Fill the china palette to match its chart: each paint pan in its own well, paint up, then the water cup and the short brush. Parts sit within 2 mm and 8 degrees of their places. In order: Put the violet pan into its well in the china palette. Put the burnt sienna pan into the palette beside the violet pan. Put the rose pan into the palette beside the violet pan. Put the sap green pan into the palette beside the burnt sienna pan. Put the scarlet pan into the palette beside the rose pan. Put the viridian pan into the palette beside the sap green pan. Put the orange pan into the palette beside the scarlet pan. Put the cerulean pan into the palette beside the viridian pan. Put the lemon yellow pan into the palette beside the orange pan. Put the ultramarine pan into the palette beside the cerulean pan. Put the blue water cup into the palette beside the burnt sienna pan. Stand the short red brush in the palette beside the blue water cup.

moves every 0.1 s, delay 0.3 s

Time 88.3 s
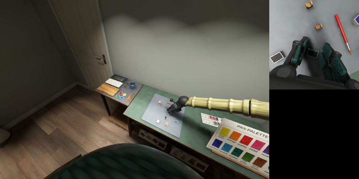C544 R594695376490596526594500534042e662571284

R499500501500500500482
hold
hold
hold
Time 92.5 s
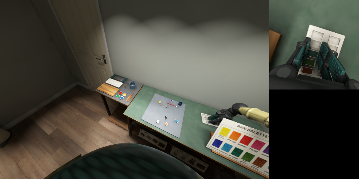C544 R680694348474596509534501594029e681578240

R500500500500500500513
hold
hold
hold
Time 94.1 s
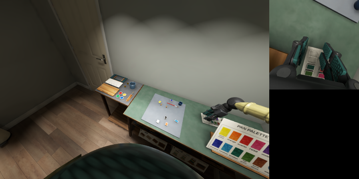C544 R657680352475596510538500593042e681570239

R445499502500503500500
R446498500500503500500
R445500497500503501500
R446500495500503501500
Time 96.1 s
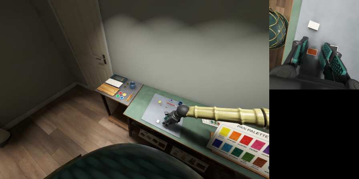C544 R573690344476596514552501585042e668570275

R499505500
R499507500
R499507500
R499507500e501508500
R500505500
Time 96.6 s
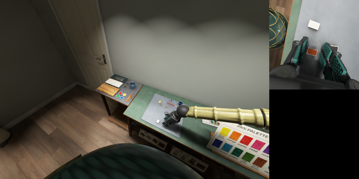C544 R573691344476596514552501586042e667571275

R500504500
hold
hold
hold
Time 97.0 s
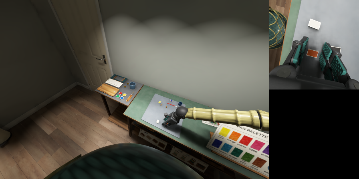C544 R573695344476596514552501586042e667575275

R500500500500499500482
hold
hold
hold
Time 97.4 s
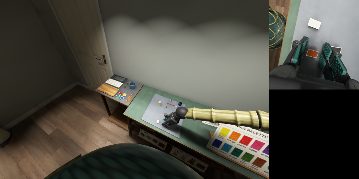C544 R573696344476596513551501586038e667575276

hold
R499499500500500500494
R499496500
R500491500
R504483501
R510475502
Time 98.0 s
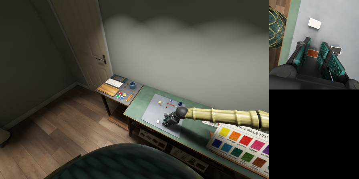C544 R573695344476596513551501586029e667574275

R522473503
R536475506500499500500
R546481508500498500500e514490468
R551487509500498500500
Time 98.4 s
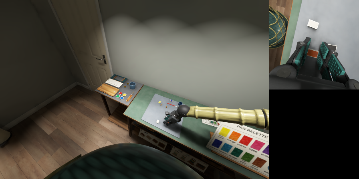C544 R576687344476596514551500586029e670568270

R553493510500497500500
R552495510500497499500
R552497510500497499500
R552499510500497499500
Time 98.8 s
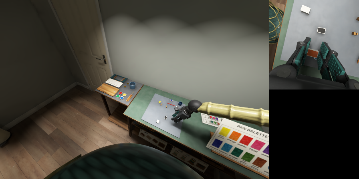C544 R596679348475596513548501587029e675564257

R552500510500497500500
R553500510500497500500
R552500510500497499500
R552500509500497499500
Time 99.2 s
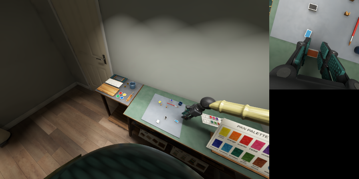C544 R619678352475596512544501590029e678565249

R552501509501497499500
R553502509501497499500
R552504510500498499500
R551506510500498499500
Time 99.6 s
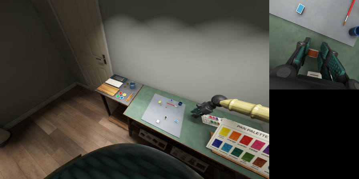C544 R642678356474596510540501592029e679568245

R548510509500498499500
R543513509500498499500
R533516507
R523518504
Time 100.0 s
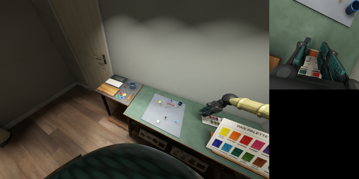C544 R665681360474596509536501593029e679572248

R512517502
R504513501
R500507501
hold
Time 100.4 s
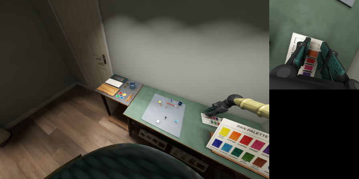C544 R678688362474596509535501594029e677577252

hold
hold
R500501499
R500502499500499500500
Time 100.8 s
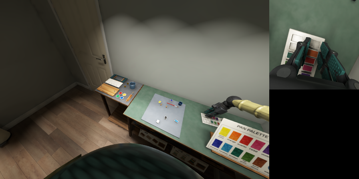C544 R679691363474596509535501594029e677578253

R500503500
R499504500
R499504500
R499503500
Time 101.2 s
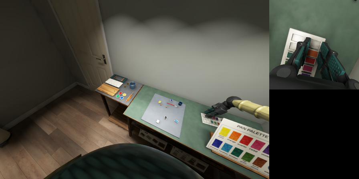C544 R679692362474596509534501594029e677579253

R499502501
R499503500
R499502500
R499502500
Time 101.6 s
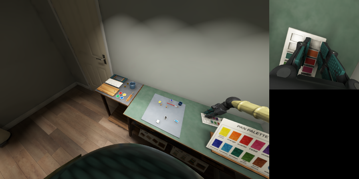C544 R679694362474596509534501594029e677580254

hold
hold
hold
hold
R499500500500500500513
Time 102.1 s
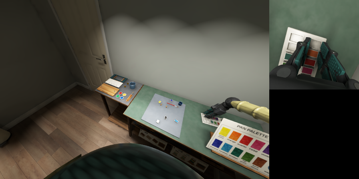C544 R679695362474596509534500594029e677580254

hold
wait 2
R500496500
R500491500
R496484499500499500500
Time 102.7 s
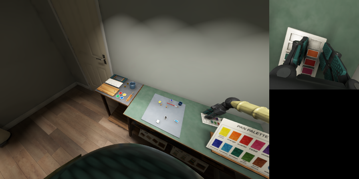C544 R679695362474596509534500594042e677580254

R489476498500498500500
R478474496500494500500
R464477493500489500500
R454484491500483500500
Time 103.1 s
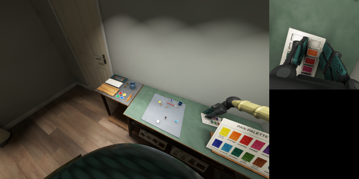C544 R678690362474596509533500594042e677577252

R450489491500478500500
R448493491499475501500
R447495491499474501500
R447498491500473500500
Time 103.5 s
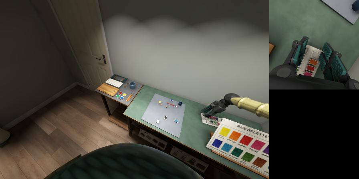C544 R662681359473596504514500599042e678572250

R448499490500473500500e495502515
R448500490499473501500
R447502490499474501500
R448503491500474500500
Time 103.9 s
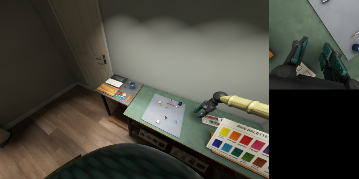C544 R640680355474596493475500597042e677571255

R448505491500474500500
R451507491500477500500
R457510492500482500500
R466513494500487501500
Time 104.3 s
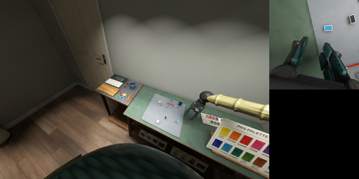C544 R618681351479596483439500579042e673570265

R475515495500493501500
R486514497500497500500
R493511499
R498507500
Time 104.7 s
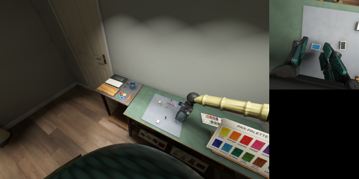C544 R601686348483596478421500562042e668572273

hold
hold
hold
R500500500
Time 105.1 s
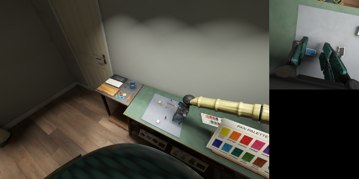C544 R598690347484596478420500561042e667574275

R501501500500499500500
R502502500
R502503500500498500500
R502505500
R501506500
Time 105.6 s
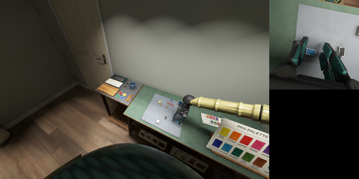C544 R598690347484596478420500560042e668574275

R500506500
R499506500
R499505500
R499504500
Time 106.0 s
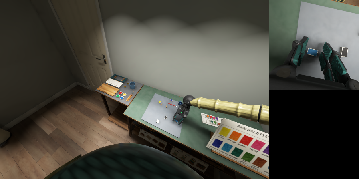C544 R599692348484596478419500559042e667576276

hold
R500500500
hold
hold
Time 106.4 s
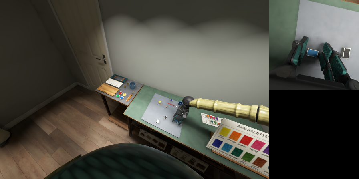C544 R599695347484596478419500559042e667577276

R499500500500499500483
hold
hold
hold
R500499500
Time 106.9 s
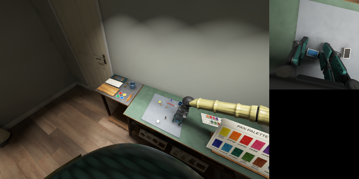C544 R599695348484596478419500558029e667577276

R500493500500501500494
R501486500
R507477500500502500500
R516472500499505500500
R531472501499512500500
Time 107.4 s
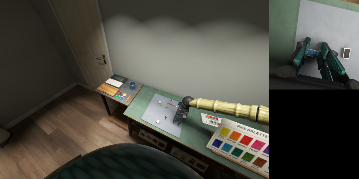C544 R599693347484596478419500559029e667575275

R544478501500518500500
R552485502500524500500
R554491502500528500500e515500463
R555495502500530500500e513502465
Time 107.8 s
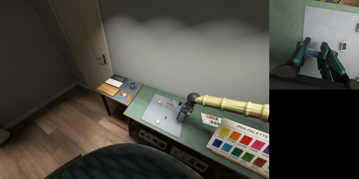C544 R609682348481596480427501569029e673569265

R555498502500531500500e511503468
R554499502500531500500e509502471
R554501502500530499500e507502476
R554505502500530499500
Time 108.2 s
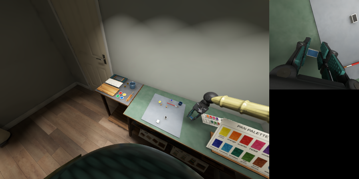C544 R633678348474596489462500593029e678569250

R553507502500529500500
R549511502500525500500
R543514501500521499500
R531518501500514499500
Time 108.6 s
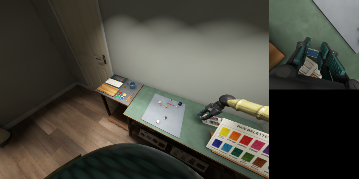C544 R657680349472596501507501600029e681572240

R519519501501507499500
R508516501
R502510500
R499504500
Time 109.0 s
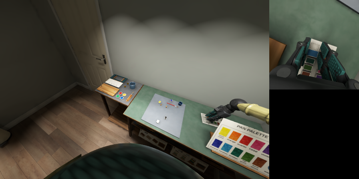C544 R673687350473596509534501594029e681575239

R498501500
hold
R499500500
hold
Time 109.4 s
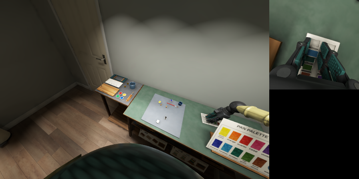C544 R675691350474596510534500594029e681576240

R499500500
R499502500500501500500
R499503500
R499504500
R499504500
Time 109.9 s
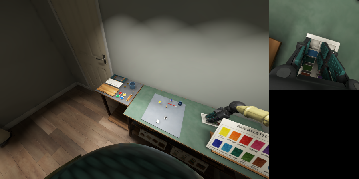C544 R675691350474596510534500594029e681577240

R499504500
R499503500
R500502500
R500502500
